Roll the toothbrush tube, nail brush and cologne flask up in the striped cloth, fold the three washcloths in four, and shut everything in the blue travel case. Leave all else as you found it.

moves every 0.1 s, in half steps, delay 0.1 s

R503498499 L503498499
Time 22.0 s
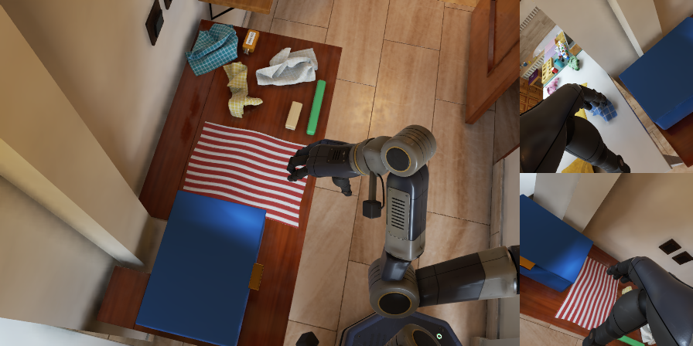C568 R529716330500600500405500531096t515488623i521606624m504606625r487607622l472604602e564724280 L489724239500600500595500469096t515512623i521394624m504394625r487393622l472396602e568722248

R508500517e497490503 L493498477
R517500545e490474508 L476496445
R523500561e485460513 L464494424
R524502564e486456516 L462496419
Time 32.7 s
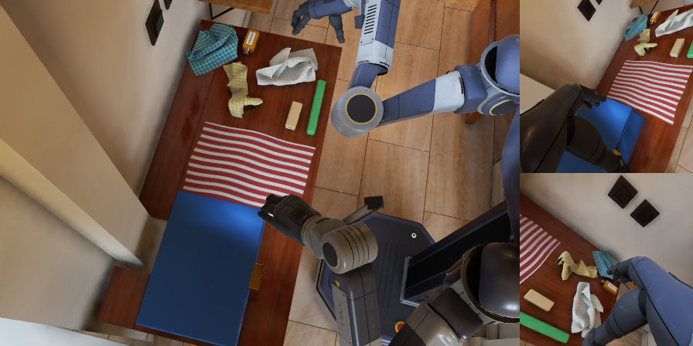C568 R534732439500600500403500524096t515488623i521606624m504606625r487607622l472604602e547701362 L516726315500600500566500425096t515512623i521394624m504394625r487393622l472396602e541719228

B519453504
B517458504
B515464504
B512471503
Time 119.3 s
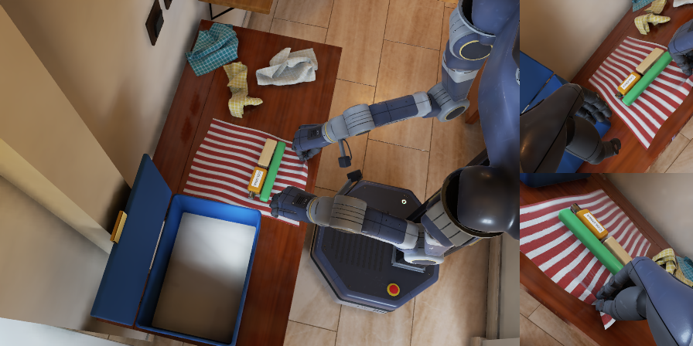C568 R532803384500600499400500506000t515540626i522552626m504550626r488547621l472549610e628772413 L521774334499600501584501446036t515478624i521428626m504428625r487427622l473425609e599772312

hold
Rt504534483
hold
Ri497478490
hold
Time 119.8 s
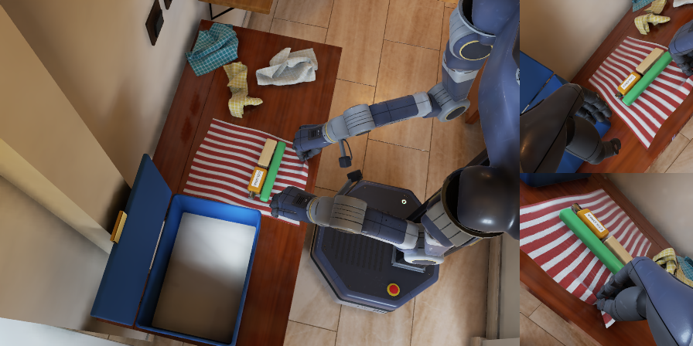C568 R533803383500600499400500506000t514542625i522552626m502548625r488547621l473549610e629771413 L521774334499600501584501446036t515478624i521428626m504428625r487427622l473425609e599772312

hold
hold
R502506501501500498500
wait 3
R504504502
hold
hold
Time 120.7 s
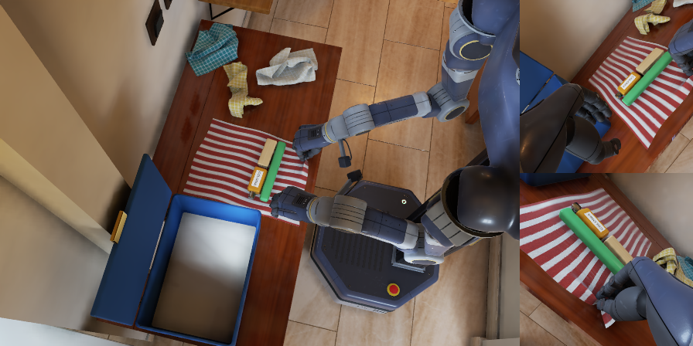C568 R533803384500600499400501506000t514541625i522552626m502548625r488547621l473549610e628772413 L521774335499600501584501446036t515478624i521428626m504428625r487427622l473425609e599772312

hold
R502506501
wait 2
R504504502496496500500 L504514511500494500500t500501500i500499500m500499500r500499500l500499500
R504504502489490500500 L507528523500490500500
R504502502489488500500 L509532528500488500500
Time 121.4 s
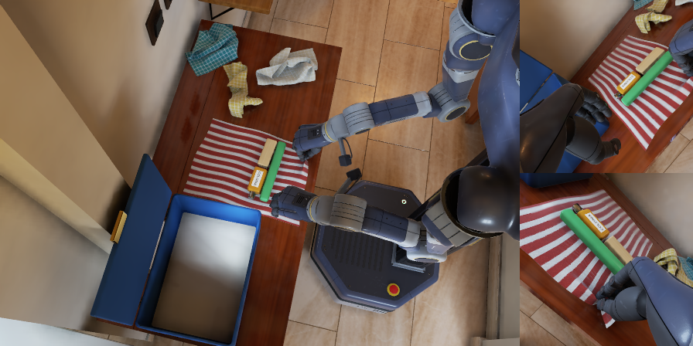C568 R533803384500600497400501504000t514542625i522552626m502548625r488547621l473549610e629771413 L521776336499600501586501448036t515479624i521427626m504427625r487426622l473425610e601772314

R504500502489488500500 L508532526500488500500t500501500
R504500502489488500500 L506534525500488500500
R504498502489488500500 L507532523499488502500
R504496502489488500500 L508532517499490502500
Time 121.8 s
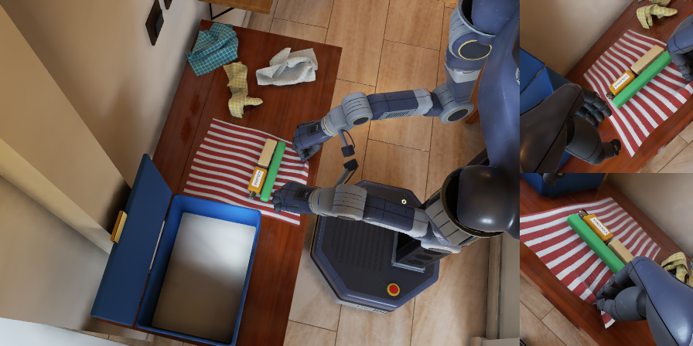C568 R533803384502599489400501494000t514542625i522552626m502548625r488547621l473549610e631771411 L522784342499600500590501457038t515479624i521427626m504427625r487426622l473424610e611770319

R502496501489488500500 L504532511500494500500
R502496501493494501500 L503532508500494500500
R500498500497498501500 L502532505500492500500
L504532506502492501500
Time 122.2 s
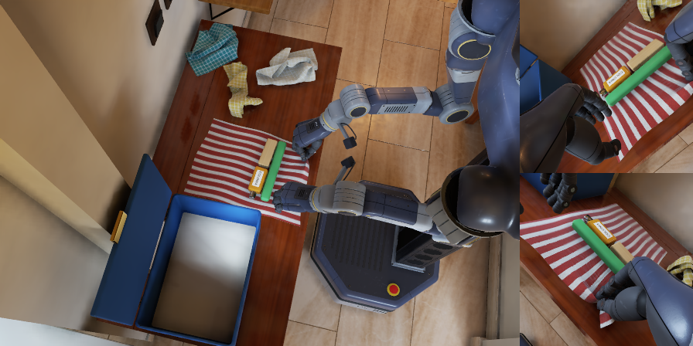C568 R533802384503599483401500488000t514542625i522552626m502548625r488547621l473549610e632771411 L523791345499600500592501462038t515479624i521427626m504427625r487426622l473424610e618767322

L504532506502494501500e519492498
L503534508500494500500e513496491
R503500499 L501530507499494502500e510498492
L503518503e507498494
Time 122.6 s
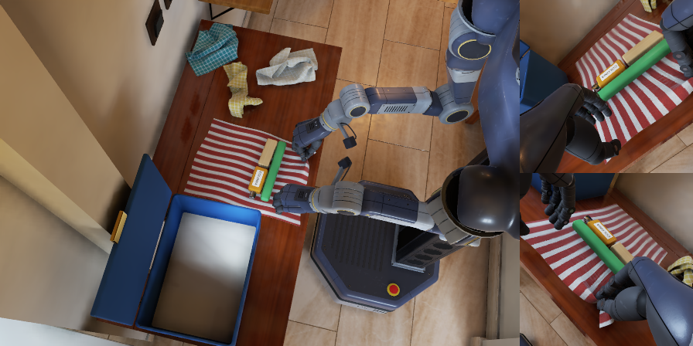C568 R533802384503598483401500488000t514542625i522552626m502548625r488547621l473549610e631771411 L523799346499600501594501467038t515479624i521427626m504427625r487426622l473424610e621765322

hold
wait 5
R501498498
hold
hold
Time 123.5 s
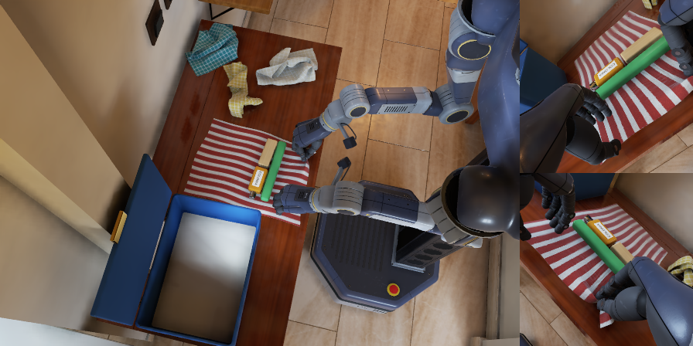C568 R533802384503598483401500488000t514542625i522552626m502548625r488547621l473549610e631771411 L524800346499600500595501468038t515479624i521427626m504427625r487426622l473424610e622765321

hold
R502500501 L503510499
L505518498e505498494
L505514498
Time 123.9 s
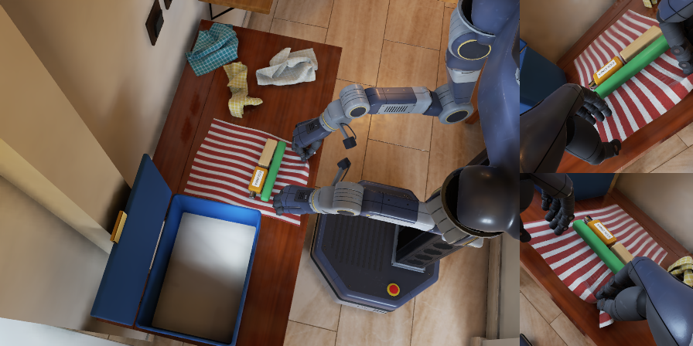C568 R533802384503598483401500488000t514542625i522552626m502548625r488547621l473549610e631771411 L524802346499600500595501468038t515479624i521427626m504427625r487426622l473424610e623765321

L503504499
hold
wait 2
L502502501
L502504501
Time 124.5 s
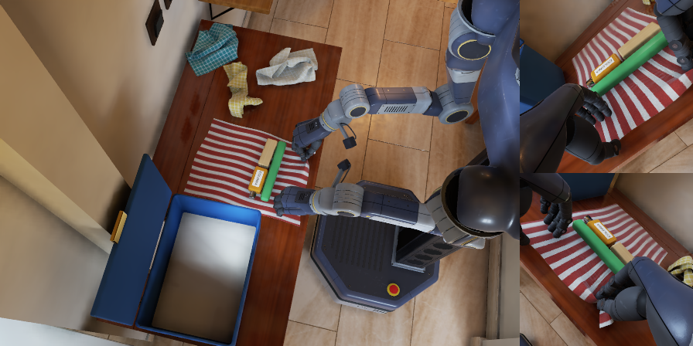C568 R533802384503598483401500488000t514542625i522552626m502548625r488547621l473549610e631771411 L524803346499600500595501468038t515479624i521427626m504427625r487426622l473424610e623765321

hold
L501502498
L501502498
hold
L503504499
